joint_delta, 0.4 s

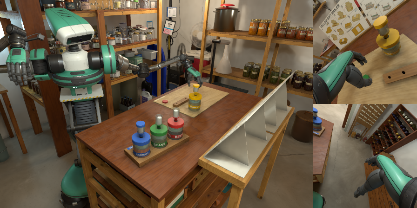R joints 98 64 -47 128 -94 108 -122, 376 -211 356, 0 0 -100, 100 0 0, 96, tips 15 -12 123, 21 106 124, 4 106 125, -13 107 122, -28 104 102. L joints -34 51 82 80 62 -79 -17, 181 782 124, 0 0 -100, -80 -60 0, 54, tips 15 -12 124, 24 -81 126, 6 -81 125, -10 -40 66, -21 -39 60. Torso joints 287. Base. Camera 1440 76 686, -85 28 -45, 31 95 0

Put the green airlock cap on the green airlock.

R501500501499501501499500 L535536462310496599410500t500500500i500500500m500500500r500500499l500500500 B500500500
